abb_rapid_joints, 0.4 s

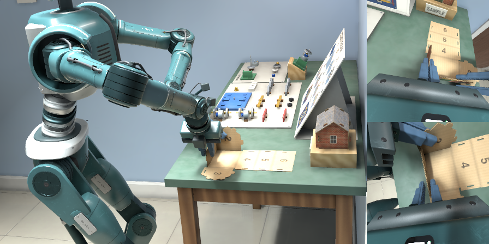R joints 89 55 -120 115 -94 34 -18, 406 -144 841, 13 48 -86, 96 -27 0, 15. L joints 75 11 -110 107 -164 76 -78, 457 -56 857, 73 -22 -65, -27 -96 2, 2. Torso joints 397. Base. Camera 409 -1577 1476, -4 94 -35, 100 1 -10
T_ROB_R: MoveAbsJ [89.5,55.2,-119.5,115.0,-93.8,34.0,-18.4], vmax, fine, tool0;
T_ROB_R: g_MoveTo 15.0;
T_ROB_L: MoveAbsJ [74.9,11.4,-110.3,107.3,-163.7,75.8,-78.4], vmax, fine, tool0;
T_ROB_L: g_MoveTo 1.6;
Set_torso [397.0];
Set_base [0.0,0.0,0.0];

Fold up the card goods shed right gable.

T_ROB_R: MoveAbsJ [89.8,68.8,-119.1,115.9,-84.8,37.6,-36.7], vmax, fine, tool0;
T_ROB_R: g_MoveTo 0.0;
T_ROB_L: MoveAbsJ [74.9,11.3,-110.3,107.3,-163.6,75.9,-78.5], vmax, fine, tool0;
T_ROB_L: g_MoveTo 0.0;
